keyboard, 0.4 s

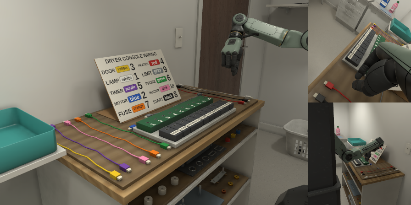R 390 250 1212, 8 99 -6, -60 0 -80, 0, tips 20 45 149, 22 68 150, 8 53 90, -13 48 80. Base. Camera 1267, 0 32 95, 100 0 0

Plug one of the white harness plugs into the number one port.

B -60 0 0.1
